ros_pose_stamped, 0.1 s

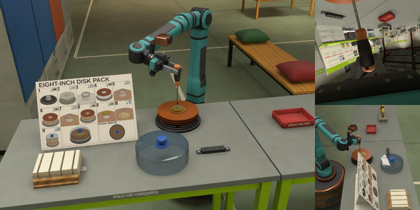R 570 -40 262, 32 92 -23, -94 33 0, 33. Base. Camera 1937 138 814, -87 -18 -47, -18 98 -3
pose: {position: {x: 0.5702, y: -0.0400, z: 0.2623}, orientation: {x: -0.454, y: 0.640, z: 0.359, w: 0.506}}
gripper: {position: 0.0326}
base: {forward: 0.0000, left: 0.0000, turn_left: 0.000}

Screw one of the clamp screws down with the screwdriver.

pose: {position: {x: 0.5703, y: -0.0403, z: 0.2549}, orientation: {x: -0.454, y: 0.640, z: 0.362, w: 0.503}}
gripper: {position: 0.0014}
base: {forward: -0.0001, left: -0.0001, turn_left: 0.000}
